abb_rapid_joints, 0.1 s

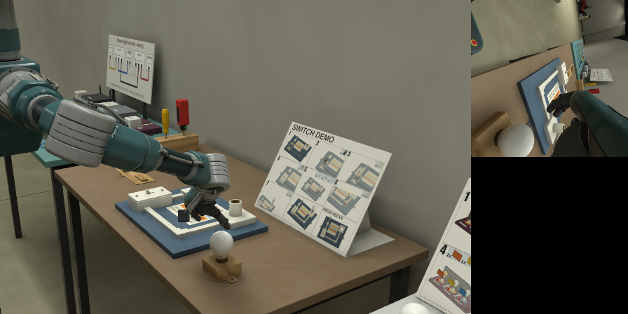R joints 40 93 -67 106 142 -46 -138, 417 -332 131, 55 15 -82, -26 97 0, 77, tips 15 1 124, 23 93 125, 6 93 125, -10 40 66, -21 39 60. Torso joints 777. Base. Camera -190 -1410 688, 51 81 -31, 85 -53 -1
MoveAbsJ [40.4,93.2,-67.0,105.8,141.8,-46.2,-137.6], vmax, fine, tool0;
g_MoveTo 77.1;
Set_thumb [15.2,0.6,124.1];
Set_index [23.4,92.5,125.4];
Set_middle [6.3,92.9,125.3];
Set_ring [-9.8,40.2,66.3];
Set_little [-21.3,38.9,59.6];
Set_torso [777.1];
Set_base [0.0,0.0,0.0];

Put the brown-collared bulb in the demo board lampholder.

MoveAbsJ [40.2,93.1,-67.3,103.7,143.2,-47.9,-140.8], vmax, fine, tool0;
Set_index [23.3,92.5,125.4];
Set_middle [6.3,93.2,125.2];
Set_ring [-9.9,40.2,66.4];
Set_little [-21.1,38.9,59.7];
Set_base [0.1,0.0,0.0];
